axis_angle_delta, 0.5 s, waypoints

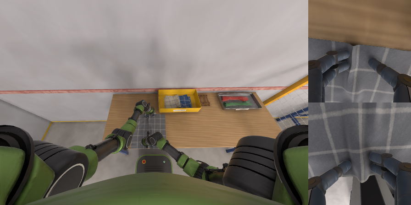R 264 51 16, 0 -2 -100, 2 -100 2, 33, tips 0 -24 144, 12 25 145, -12 26 145. L 537 40 16, 0 3 -100, 4 -100 -3, 33, tips 0 24 144, 12 -26 146, -12 -26 145. Base. Head 0 58. Camera 101 0 978, 53 0 -85, 0 -100 0

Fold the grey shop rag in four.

right position: -0.1 -0.2 -0.3; rotation: -0.98 0.09 0.16 0.6; gripper: 4.3; thumb: 0.0 -0.6 0.2; index: 0.0 0.4 0.1; middle: 0.0 0.3 0.1
left position: -0.2 0.2 -0.4; rotation: 0.94 0.35 -0.04 0.5; gripper: 4.5; thumb: 0.0 0.8 0.3; index: 0.0 -0.3 0.1; middle: 0.0 -0.3 0.1
base: 0.0 0.0 0.0
